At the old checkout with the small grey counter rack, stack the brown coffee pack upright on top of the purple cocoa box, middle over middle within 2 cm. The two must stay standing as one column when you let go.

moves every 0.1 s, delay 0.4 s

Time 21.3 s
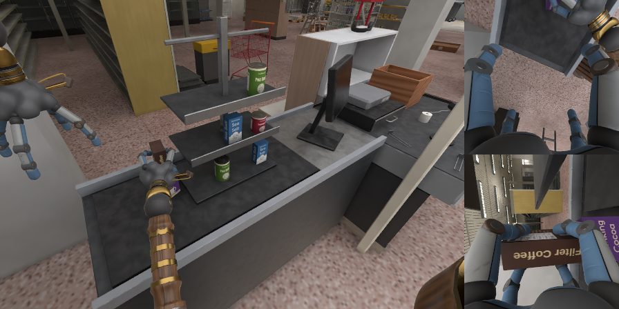C539 R424646421474512596435571473067t500456677i545500678m498542678r457502677e480653257 L375590368500600500597500523196t500610679i610500679m500390679r390500679e343533270

Rt500499500i501500500m501500500r499500500
Rm500501500
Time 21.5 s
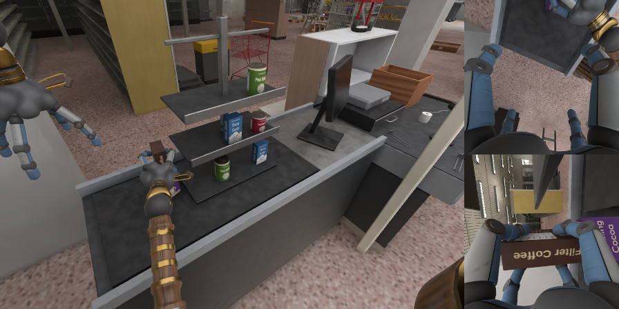C539 R424646421474512596435571473067t500456677i544500678m498542677r457502677e480653257 L375590368500600500597500523196t500610679i610500679m500390679r390500679e343533270

Rt500498500i502500500m501502500r499500500
Rt500498500i502501500m501502500r498499500
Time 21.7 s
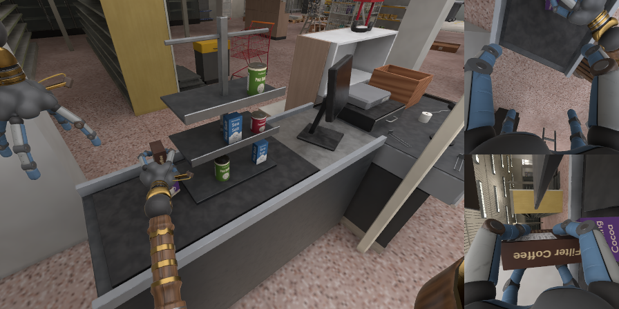C539 R424646421474513596435571473069t500455677i545499678m498543678r455502677e480653257 L375590368500600500597500523196t500610679i610500679m500390679r390500679e343533270

Rt500496500i504501500m501504500r497499500
Rt500489501i512501501m502514501r488498501
Rt500484501i516500501m503521500r482498501
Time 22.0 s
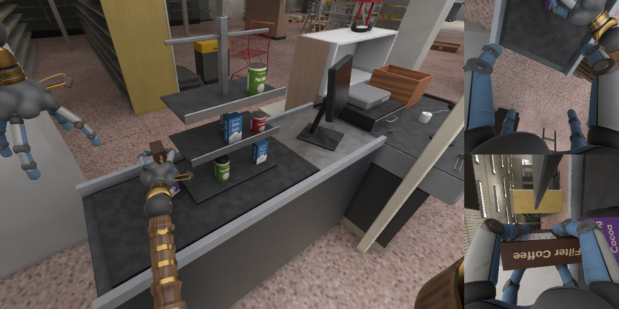C539 R424646421474512596435571473070t500454677i546499678m497544678r454503678e480653257 L375590368500600500597500523196t500610679i610500679m500390679r390500679e343533270

Rt500480502i519500501m502522501r480498501
Rt500484500i517500500m501517500r483499500
